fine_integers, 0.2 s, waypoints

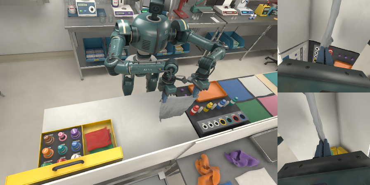R 541 -77 333, 23 -1 -97, 97 0 23, 2. L 542 123 332, 23 1 -97, -97 2 -23, 3. Base. Camera 931 -417 961, -57 27 -77, 27 95 13
54123,-7686,33286,20999,20906,2397,244,54166,12347,33202,-20715,21115,-2293,276,0,0,0

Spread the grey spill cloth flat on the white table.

56046,-8234,29286,21014,20894,2321,118,56090,11799,29202,-20709,21117,-2221,0,1,15,0
